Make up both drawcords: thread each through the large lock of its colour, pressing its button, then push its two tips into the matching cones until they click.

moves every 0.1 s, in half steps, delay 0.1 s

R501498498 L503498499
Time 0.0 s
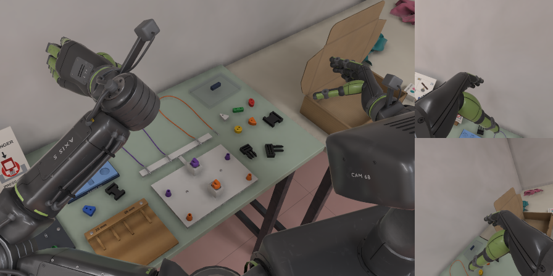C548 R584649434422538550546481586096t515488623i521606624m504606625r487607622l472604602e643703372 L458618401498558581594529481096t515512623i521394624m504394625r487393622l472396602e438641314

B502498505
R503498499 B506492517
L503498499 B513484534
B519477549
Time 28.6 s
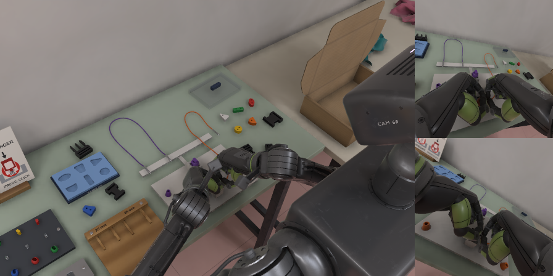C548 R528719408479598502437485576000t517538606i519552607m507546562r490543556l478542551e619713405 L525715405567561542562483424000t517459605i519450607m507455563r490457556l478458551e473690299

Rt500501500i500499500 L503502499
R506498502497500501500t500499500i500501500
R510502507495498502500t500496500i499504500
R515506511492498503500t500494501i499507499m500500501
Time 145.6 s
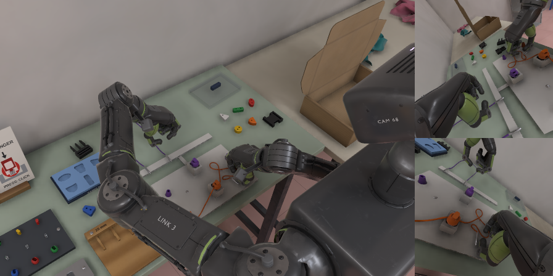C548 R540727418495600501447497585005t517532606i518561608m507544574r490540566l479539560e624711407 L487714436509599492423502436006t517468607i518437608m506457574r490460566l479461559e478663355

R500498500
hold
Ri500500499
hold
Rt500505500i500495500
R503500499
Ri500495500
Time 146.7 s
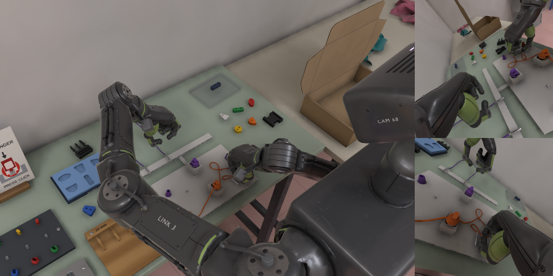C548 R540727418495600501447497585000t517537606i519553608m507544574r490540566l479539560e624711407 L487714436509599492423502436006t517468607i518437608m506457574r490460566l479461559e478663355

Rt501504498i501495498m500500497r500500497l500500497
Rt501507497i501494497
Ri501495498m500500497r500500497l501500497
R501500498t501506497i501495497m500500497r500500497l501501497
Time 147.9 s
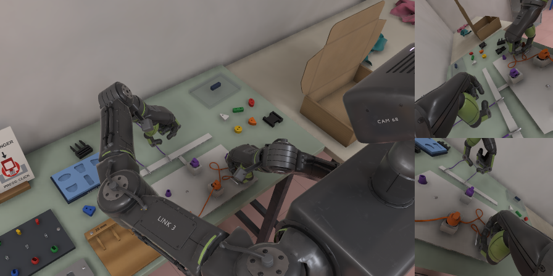C548 R540727418495600501447496585000t518539606i520550607m507544563r491540557l479541552e624711407 L487714436509599492423502436006t517468607i518437608m506457574r490460566l479461559e478663355

hold
Rr500501499
Rr500502499
hold
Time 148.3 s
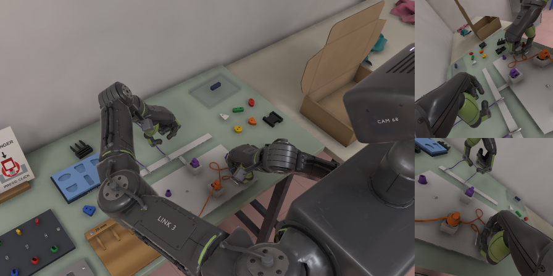C548 R540727418495600501447496585000t518539606i520550607m507545563r490542556l478542551e624711407 L487714436509599492423502436006t517468607i518437608m506457574r490460566l479461559e478663355

hold
R503492499
R503486499
R500480500500492500500i501493496
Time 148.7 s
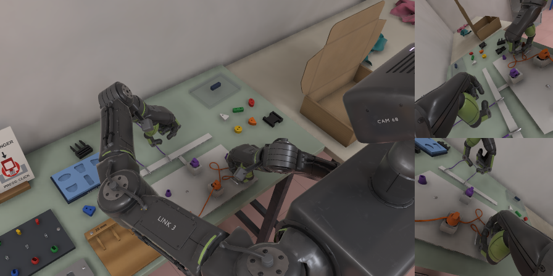C548 R540726418495600501447497585000t518539606i520551608m507545563r490543556l478542551e624711407 L487714436509599492423502436006t517468607i518437608m506457574r490460566l479461559e478663355

R501478498500484500500
R501472498499478502500t501507497
R501466498499474502500
R501464498499472502500t501508496
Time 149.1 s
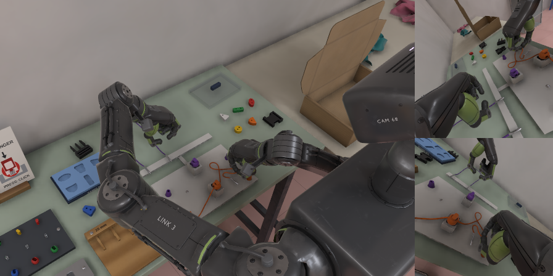C548 R540721418495600500437497577000t518539606i519550608m507545563r490543556l478542551e625710410 L487714436509599492423502436006t517468607i518437608m506457574r490460566l479461559e477663355

R500464500499470502500
R501466498500470500500
R501466498500472500500
R501466498499472502500
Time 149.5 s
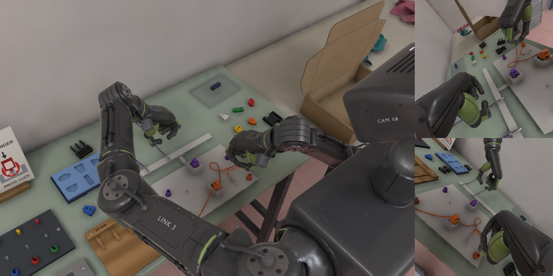C548 R540714418494600498421497561000t518539606i519550608m507545563r490543556l478542551e626706416 L487714436509599492423502436006t517468607i518437608m506457574r490460566l479461559e477663355

R501464498499472502500
R502466496497472501500
R501466498498472499500
R503466499500472500500
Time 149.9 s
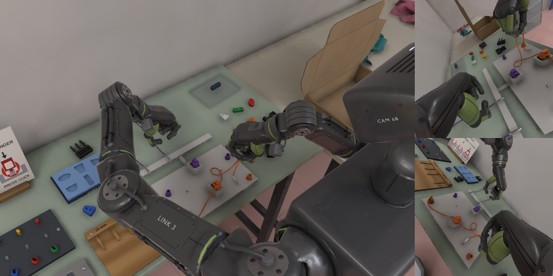C548 R540707418494600496410496543000t518539606i519550608m507545563r490543556l478542551e626702422 L487714436509599492423502436006t517468607i518437608m506457574r490460566l479461559e477663355

R505466498499474502500
R512468498497478501500
R515470500498482499500
R520472500500484500500
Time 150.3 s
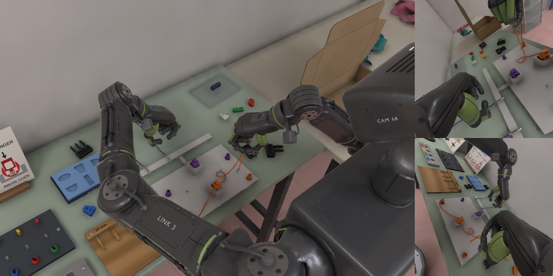C548 R542699418495600494403496524000t518539606i519550608m507545563r490543556l478542551e627697428 L487714436509599492423502436006t517468607i518437608m506457574r490460566l479461559e477663355

R522474499500486500500
R524482500500490500500
R524486500500494500500
R518490499500496500500
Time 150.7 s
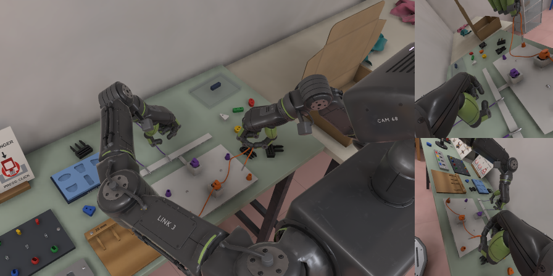C548 R547695418495600493401496516000t518539606i519550608m507545563r490543556l478542551e631694430 L487714436509599492423502436006t517468607i518437608m506457574r490460566l479461559e477663355

R512494498
R507498499501498498500
hold
hold
